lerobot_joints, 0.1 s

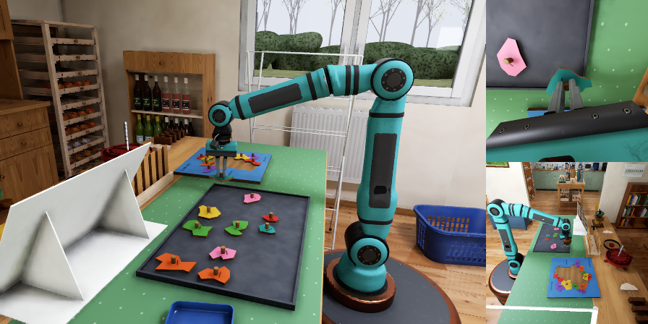R joints 0 -2 113 0 70 80, 615 0 83, 0 1 -100, 99 17 0, 10. Camera 349 1089 527, 16 -93 -33, -98 -18 4
{"j1.pos": 0.2, "j2.pos": -2.3, "j3.pos": 112.5, "j4.pos": 0.4, "j5.pos": 69.6, "j6.pos": 79.9, "grip.pos": 9}

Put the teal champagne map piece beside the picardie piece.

{"j1.pos": 6.8, "j2.pos": -0.8, "j3.pos": 111.0, "j4.pos": -0.1, "j5.pos": 69.6, "j6.pos": 72.4, "grip.pos": 0}
